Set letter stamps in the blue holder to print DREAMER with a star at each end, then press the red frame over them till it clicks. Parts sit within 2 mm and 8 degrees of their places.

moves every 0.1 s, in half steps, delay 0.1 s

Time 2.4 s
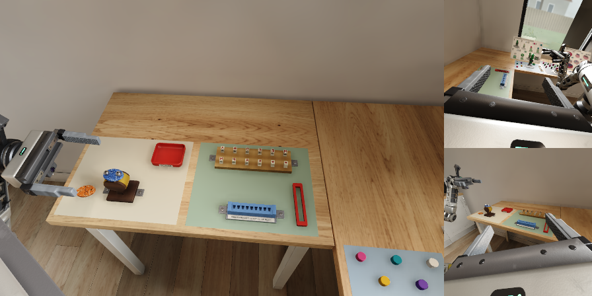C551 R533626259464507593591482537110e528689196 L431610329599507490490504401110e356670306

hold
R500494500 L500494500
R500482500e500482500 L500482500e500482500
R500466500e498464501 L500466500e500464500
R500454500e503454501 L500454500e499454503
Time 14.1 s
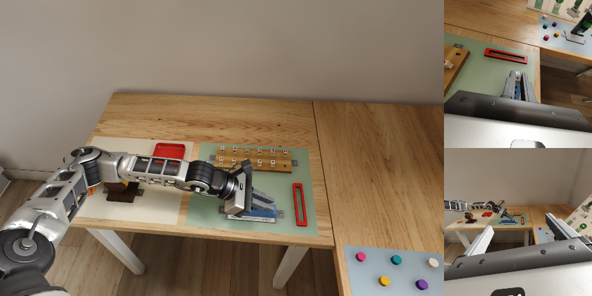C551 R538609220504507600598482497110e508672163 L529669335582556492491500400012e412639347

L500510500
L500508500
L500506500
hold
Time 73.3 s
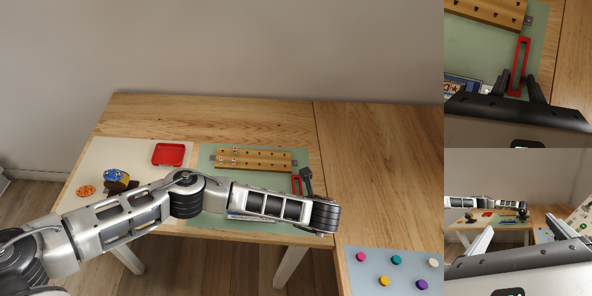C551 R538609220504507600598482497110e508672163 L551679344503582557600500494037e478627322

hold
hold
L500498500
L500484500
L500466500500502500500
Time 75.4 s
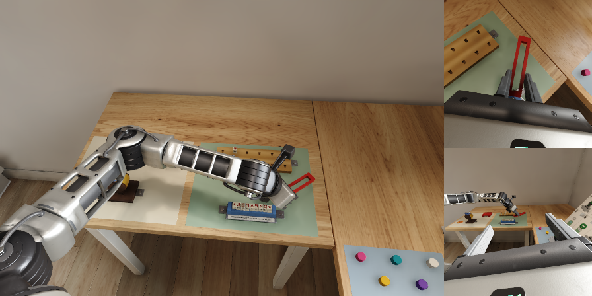C551 R538609220504507600598482497110e508672163 L538665344551582527546500411027e441622350

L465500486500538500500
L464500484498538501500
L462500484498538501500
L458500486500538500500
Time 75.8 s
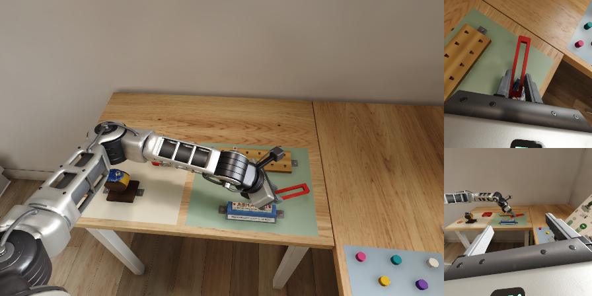C551 R538609220504507600598482497110e508672163 L530665340556582511519500402027e430621353

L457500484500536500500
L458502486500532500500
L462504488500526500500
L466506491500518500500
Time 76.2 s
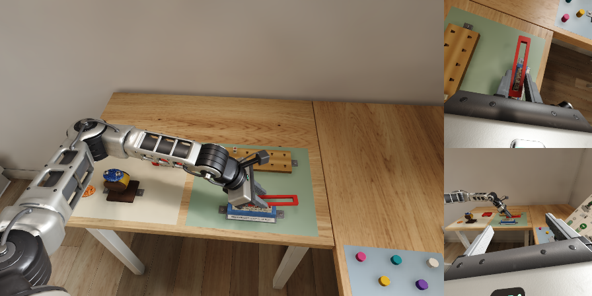C551 R538609220504507600598482497110e508672163 L521666337557582497495500400027e419620354

L475510494500510500500
L485514498
L493510500
hold
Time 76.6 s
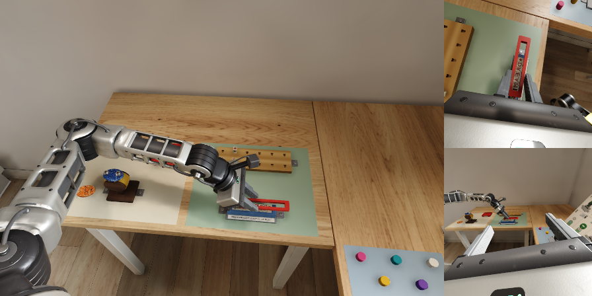C551 R538609220504507600598482497110e508672163 L518668336557582495491500400027e415620354

L500500500
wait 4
L491500501
L482500502
L473500502
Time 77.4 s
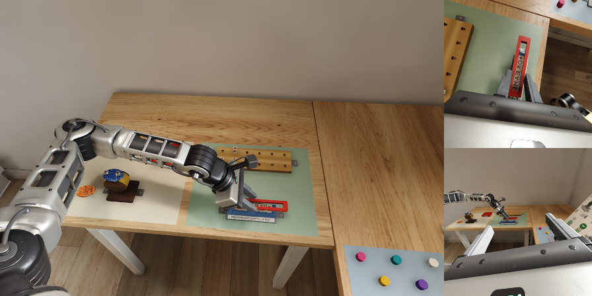C551 R538609220504507600598482497110e508672163 L516668337557582495491500400027e413619354

L469500503
L473500502
L482500502
hold
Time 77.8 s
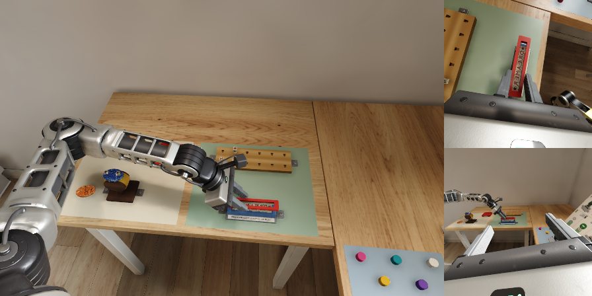C551 R538609220504507600598482497110e508672163 L510668337557582495491500400027e408618353

hold
hold
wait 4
L500504500
L500506500e503494501
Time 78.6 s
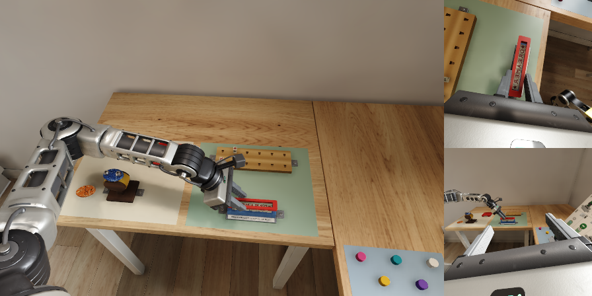C551 R538609220504507600598482497110e508672163 L510668337557582495491500400027e408618353

L500508500
L500506500
L500508500
L500510500
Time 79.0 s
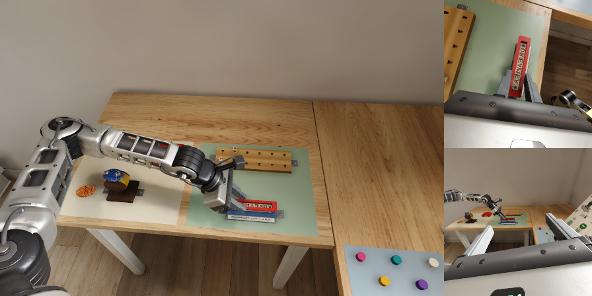C551 R538609220504507600598482497110e508672163 L510670337557582495491500400027e408618353

L500510500
L500508500
hold
hold
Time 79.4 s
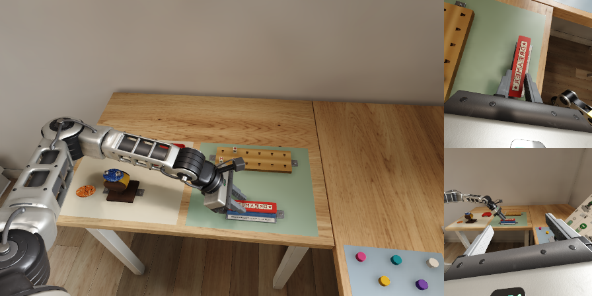C551 R538609220504507600598482497110e508672163 L510671337557582495491500400027e408618353

hold
hold
hold
L500502500
L500502500500502500512
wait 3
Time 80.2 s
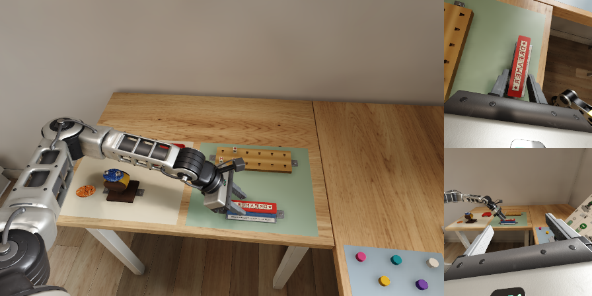C551 R538609220504507600598482497110e508672163 L510672337557582494490500401039e408618353

hold
L509500499
L518500498
L527500498
L531500497
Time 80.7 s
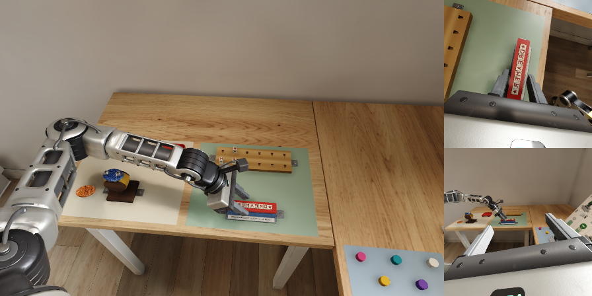C551 R538609220504507600598482497110e508672163 L513672337557582494490500401039e411619353

L527500498
L516500499
L507500500
hold
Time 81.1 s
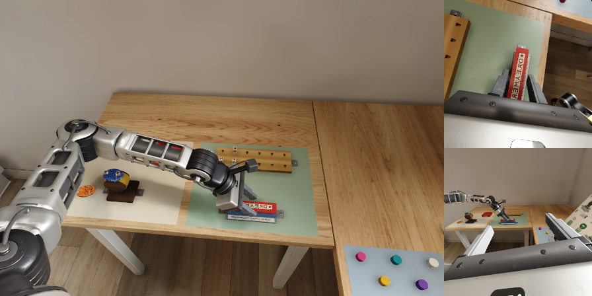C551 R538609220504507600598482497110e508672163 L517672336557582494490500401039e416620354

hold
L500500500500500500461
hold
hold
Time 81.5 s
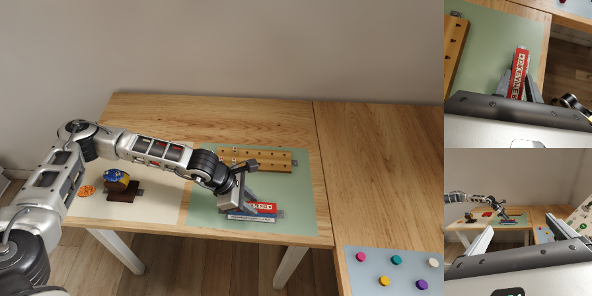C551 R538609220504507600598482497110e508672163 L517672336557582494490500401027e416620353

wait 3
L500506500
L500514500
L500522500
L500528500
L500536500
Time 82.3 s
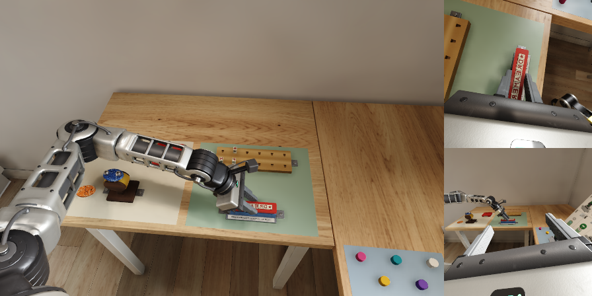C551 R537609220504507600598482497110e508672163 L518672336558581494490500401027e415621353

L498542501
L500544500
L500548500
hold
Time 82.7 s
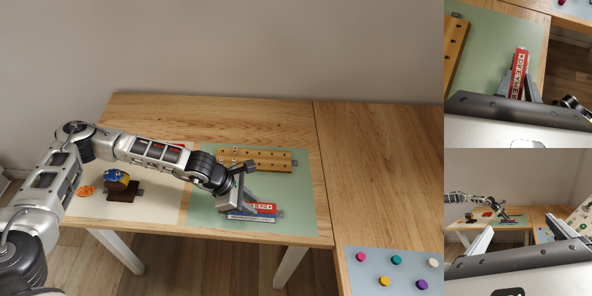C551 R537609220504507600598482497110e508672163 L517672336560580495490501401027e415621353

hold
L500556500
L500560500
L500560500
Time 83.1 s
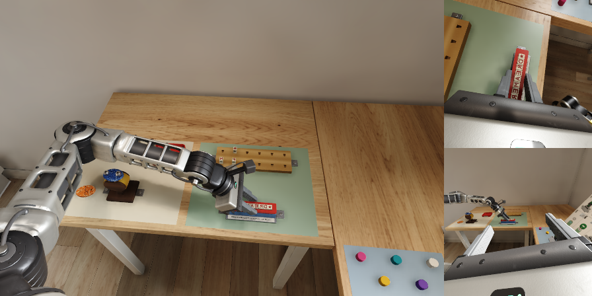C551 R537609219504507600598482497110e508672163 L518672336561579495490501401027e414621353

hold
hold
L500540500
L500522500
L500508500
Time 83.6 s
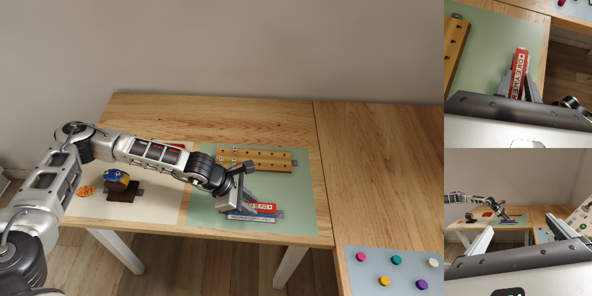C551 R537609220504507600598482497110e508672163 L518672336560580495490501401027e415621353

L500496500
L500494500
hold
hold
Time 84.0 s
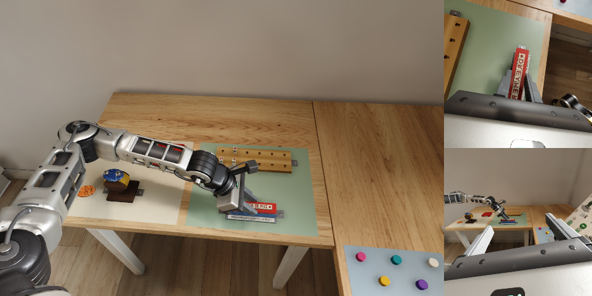C551 R538609220504507600598482497110e508672163 L518673336557582495490501400027e415621353

hold
L500494500498500501521
hold
hold
hold
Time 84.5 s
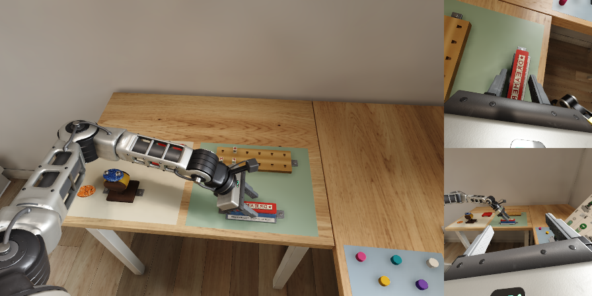C551 R538609220504507600598482497110e508672163 L518671336558581495490500400048e415621353

L497502499499500503513
L499490498
L499476498500500500500
L491454501
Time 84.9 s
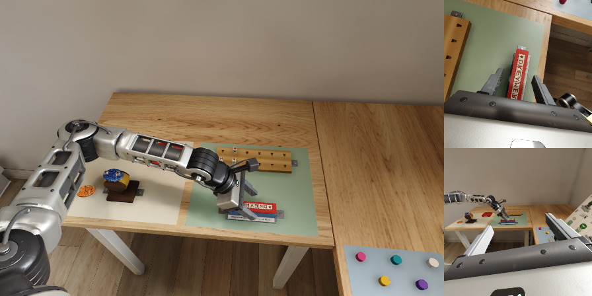C551 R538609220504507600598482497110e508672163 L518670336557582494490500400061e416620354

L482436502
L471434502
L463442504
L467458504
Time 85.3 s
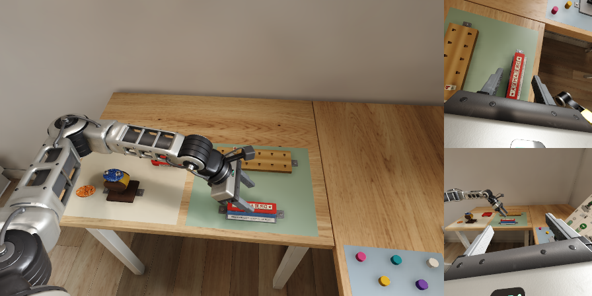C551 R538609220504507600598482497110e508672163 L513657337557582495491500400061e409615354

L480474503
L491488501
hold
hold
